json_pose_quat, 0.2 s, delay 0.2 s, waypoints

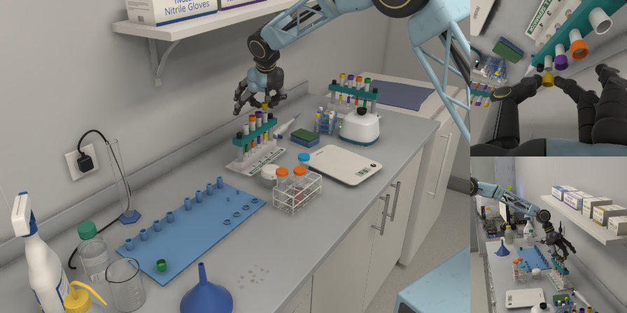R 898 17 1099, 43 -26 -86, 54 84 2, 18, tips 0 -23 175, 30 95 176, 0 18 177, -30 94 176. Base. Camera -106 710 1592, 76 -43 -50, -52 -85 -5
{"arm": {"position": [0.898, 0.017, 1.099], "rotation": [0.253, 0.277, 0.925, -0.063], "gripper": 0.018, "thumb": [0.000, -0.023, 0.175], "index": [0.030, 0.095, 0.176], "middle": [0.000, 0.018, 0.177], "ring": [-0.030, 0.094, 0.176]}, "base": [0.000, 0.000, 0.000]}

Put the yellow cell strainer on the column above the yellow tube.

{"arm": {"position": [0.898, 0.018, 1.090], "rotation": [0.252, 0.275, 0.926, -0.062], "gripper": 0.004, "thumb": [0.000, -0.013, 0.172], "middle": [0.000, 0.006, 0.172]}, "base": [0.001, 0.000, 0.001]}
